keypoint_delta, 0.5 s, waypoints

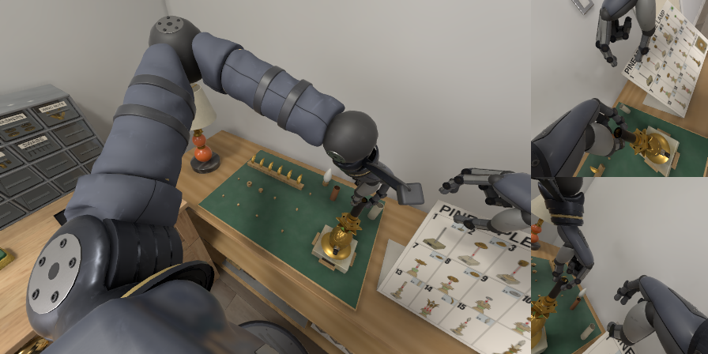R 358 284 211, -5 86 50, -9 -50 86, 39, tips 15 20 124, 24 74 125, 6 75 125, -10 40 66, -22 39 60. L 222 346 262, 0 100 1, -92 1 -40, 1, tips 6 -36 125, 25 -58 125, 7 -45 69, -10 -42 62, -22 -41 56. Base. Camera 612, 0 71 71, 100 0 0

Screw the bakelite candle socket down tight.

R500500501501503495500498503t499501500i500501500m500500500r500500500l500500500 L501501501495499498503499502t497504500i502495500m500500499r500500500l501500499 B500500500
